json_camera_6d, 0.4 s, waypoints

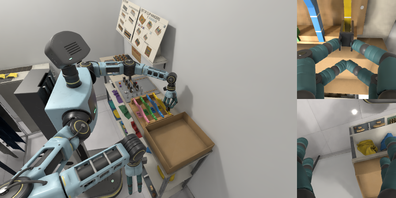R -66 321 622, -7 74 67, -20 -67 71, 112, tips 19 -66 131, 19 66 131, -19 66 131, -19 -66 131. L 162 54 1080, 1 89 45, 89 -21 40, 13, tips 18 14 129, 19 -16 130, -19 -4 126, -19 4 126. Base. Camera 874, 7 -74 -67
{"right": {"position": [-0.066, 0.321, 0.622], "rotation": [-0.976, 0.085, -0.199, -0.203, -0.671, 0.713], "gripper": 0.112, "thumb": [0.019, -0.066, 0.131], "index": [0.019, 0.066, 0.131], "middle": [-0.019, 0.066, 0.131], "ring": [-0.019, -0.066, 0.131]}, "left": {"position": [0.162, 0.054, 1.080], "rotation": [-0.456, -0.395, 0.797, 0.890, -0.213, 0.403], "gripper": 0.013, "thumb": [0.018, 0.014, 0.129], "index": [0.019, -0.016, 0.130], "middle": [-0.019, -0.004, 0.126], "ring": [-0.019, 0.004, 0.126]}, "base": [0.000, 0.000, 0.000]}

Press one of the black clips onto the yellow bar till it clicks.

{"right": {"position": [-0.066, 0.321, 0.622], "rotation": [-0.976, 0.085, -0.199, -0.204, -0.671, 0.713], "gripper": 0.112, "thumb": [0.019, -0.066, 0.131], "index": [0.019, 0.066, 0.131], "middle": [-0.019, 0.066, 0.131], "ring": [-0.019, -0.066, 0.131]}, "left": {"position": [0.160, 0.076, 1.101], "rotation": [-0.454, -0.392, 0.800, 0.891, -0.209, 0.404], "gripper": 0.000, "thumb": [0.018, -0.025, 0.102], "index": [0.019, 0.035, 0.070], "middle": [-0.019, 0.036, 0.081], "ring": [-0.019, -0.035, 0.081]}, "base": [0.000, 0.000, 0.000]}
